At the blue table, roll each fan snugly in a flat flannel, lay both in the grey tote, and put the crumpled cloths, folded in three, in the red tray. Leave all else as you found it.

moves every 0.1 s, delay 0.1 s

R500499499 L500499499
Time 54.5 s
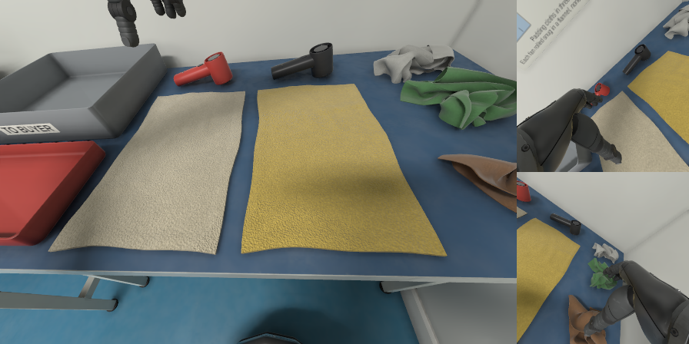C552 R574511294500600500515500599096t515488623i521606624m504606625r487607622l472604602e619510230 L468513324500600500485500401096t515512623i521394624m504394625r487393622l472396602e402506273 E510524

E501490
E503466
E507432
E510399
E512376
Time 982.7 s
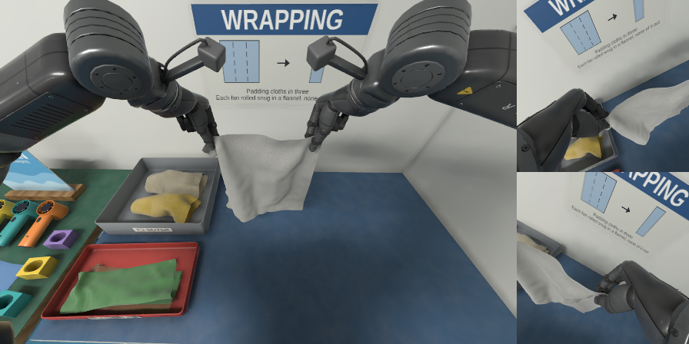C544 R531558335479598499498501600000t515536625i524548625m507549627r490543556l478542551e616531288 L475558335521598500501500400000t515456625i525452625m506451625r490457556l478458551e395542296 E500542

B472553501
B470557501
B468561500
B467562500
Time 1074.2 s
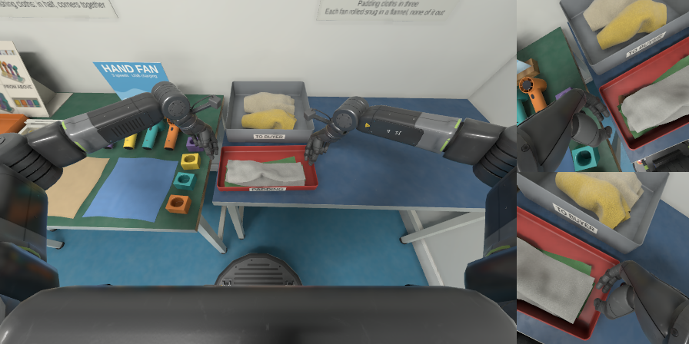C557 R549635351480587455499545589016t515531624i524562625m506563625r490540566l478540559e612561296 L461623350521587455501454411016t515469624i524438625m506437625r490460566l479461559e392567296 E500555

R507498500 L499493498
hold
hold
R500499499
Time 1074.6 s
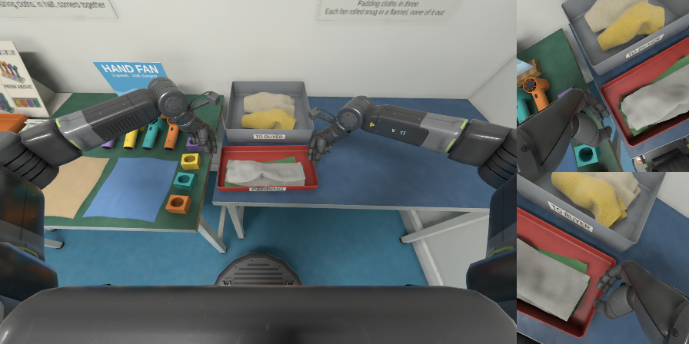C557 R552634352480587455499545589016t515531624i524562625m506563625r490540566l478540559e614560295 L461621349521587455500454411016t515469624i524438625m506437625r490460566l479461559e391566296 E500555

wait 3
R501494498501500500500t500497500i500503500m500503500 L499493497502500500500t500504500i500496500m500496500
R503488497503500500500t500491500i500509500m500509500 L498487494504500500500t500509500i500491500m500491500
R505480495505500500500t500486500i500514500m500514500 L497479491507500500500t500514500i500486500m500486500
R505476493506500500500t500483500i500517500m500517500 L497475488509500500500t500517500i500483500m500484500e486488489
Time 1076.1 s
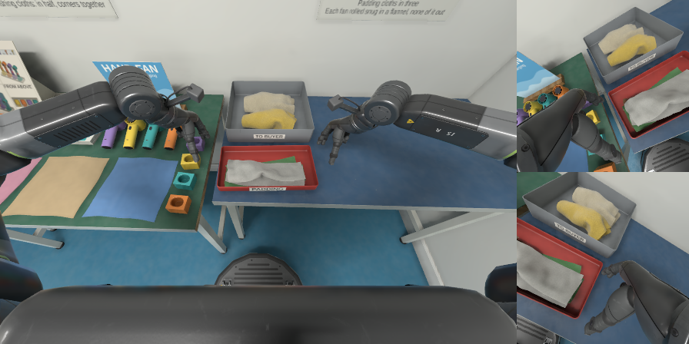C557 R557614346480594472500529596096t515488623i524603625m507606626r490540566l478540559e625552282 L458602341520595477501477403096t515512623i524397625m507394626r490460566l479461559e381558286 E500555

R505476486506500500500 L497487489506500500500
R505478484506500500500 L497489488505500500500
R504477484506500500500 L497488489505501500500
R504478483506500500500 L498489489504500500500
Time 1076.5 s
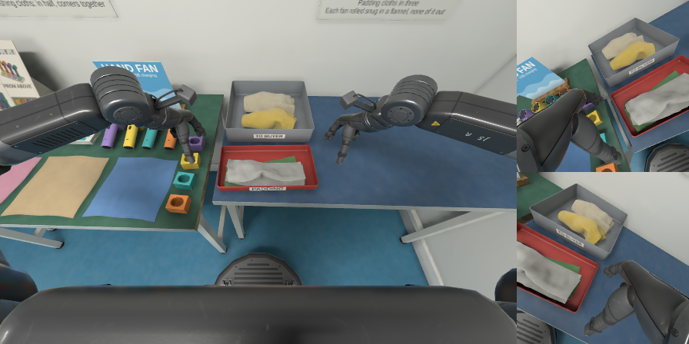C557 R559605341480596480500520598096t515488623i524604625m507606626r490540566l478540559e629549275 L457598337521597485501484401096t515512623i524395624m507394626r490460566l479461559e378556282 E500555

R504478482506500500500 L498491489504500500500
R505479481506500500500 L498493489503500500500
R504483484505500500500 L498496491503500500500
R502487488 L499497493
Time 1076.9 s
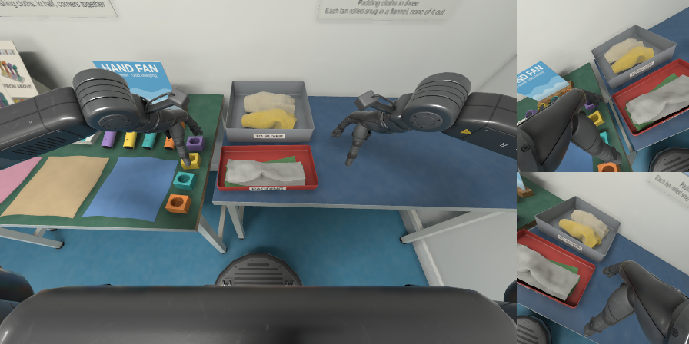C557 R560597335480597488500512599096t515488623i524604625m507606626r490540566l478540559e633548267 L456594333521597490501490401096t515512623i524395624m507394626r490460566l479461559e375555279 E500555

R500493494501499500500 L499499497
R500497498
R500499500500500500500
hold
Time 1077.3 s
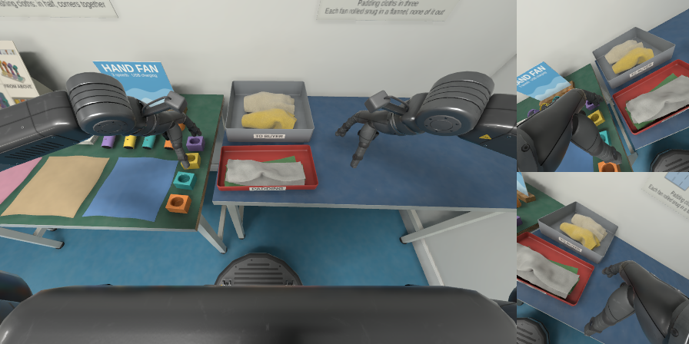C557 R561594332480598491500509600096t515488623i524604625m507606626r490540566l478540559e634547264 L456594332521598492501492400096t515512623i524395624m507394626r490460566l479461559e375555277 E500555

hold
hold
hold
hold
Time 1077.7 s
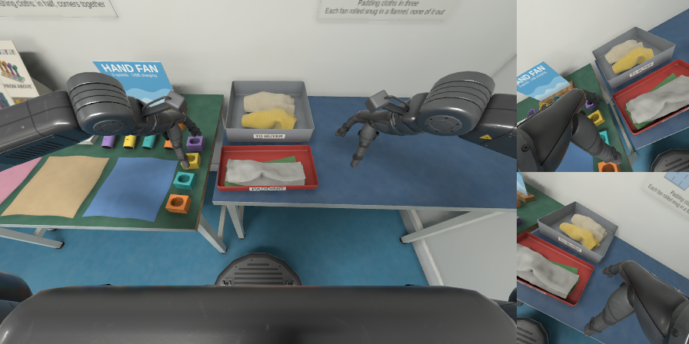C557 R561594332479597491500509600096t515488623i524604625m507606626r490540566l478540559e634547264 L456594332521597492501491400096t515512623i524395624m507394626r490460566l479461559e375555277 E500555

hold
hold
hold
hold
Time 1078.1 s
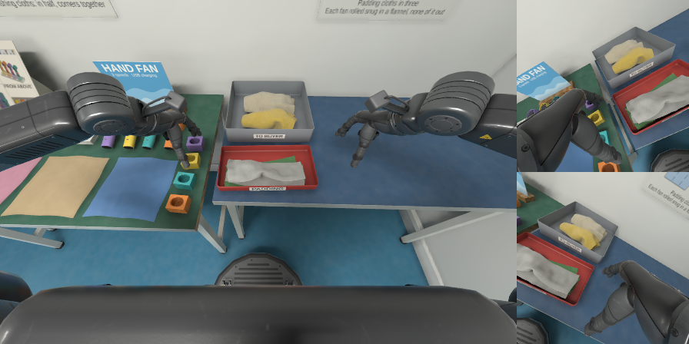C557 R561594332479597491500509600096t515488623i524604625m507606626r490540566l478540559e634547264 L456594332521597492501491400096t515512623i524395624m507394626r490460566l479461559e375555277 E500555

hold
hold
hold
hold
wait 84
done
